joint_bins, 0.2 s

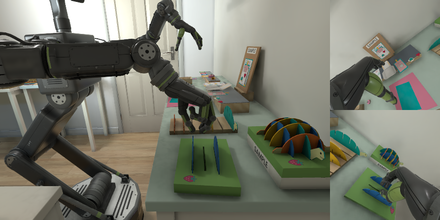R joints 86 71 -88 91 -112 52 -148, 565 -424 100, 7 -1 -100, 100 -6 7, 8, tips 15 35 124, 24 58 125, 7 59 125, -10 41 59, -22 40 54. L joints 91 28 -57 88 57 -101 47, 574 133 286, 0 0 -100, -100 0 0, 96, tips 15 12 123, 21 -106 124, 4 -106 125, -13 -107 122, -28 -104 102. Torso joints 348. Camera 525 -885 312, -8 94 -33, 100 7 -7

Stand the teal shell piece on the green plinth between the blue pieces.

130 104 130 118 123 140 139 24 128 128 129 128 129 128 128 128 128 128 128 130 128 127 129 128 128 128 128 128 128 128 255 128 128 128 128 128 128 128 128 128 128 128 128 128 128 128 128
